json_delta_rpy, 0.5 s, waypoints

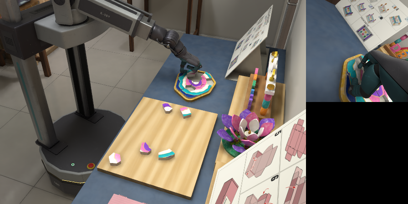R 581 260 822, 0 -1 -100, 78 62 0, 13, tips 17 24 105, 17 71 105, 7 33 70, -8 29 65, -17 31 56. Base. Camera 1160 -957 1682, -44 65 -62, 83 56 0

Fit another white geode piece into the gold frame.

{"arm": {"position": {"x": 0.0, "y": 0.0, "z": -2.0}, "grip": 0.18, "thumb": {"thumb_x": -0.6, "thumb_y": -3.1, "thumb_z": 0.5}, "index": {"index_x": -0.4, "index_y": 3.7, "index_z": 0.1}, "middle": {"middle_x": 0.0, "middle_y": 0.5, "middle_z": 5.0}, "ring": {"ring_x": -0.2, "ring_y": 0.1, "ring_z": 3.0}, "little": {"little_x": 0.0, "little_y": -0.5, "little_z": 3.6}}, "base": {"forward": 0.0, "left": 0.3, "turn_left": 0.0}}
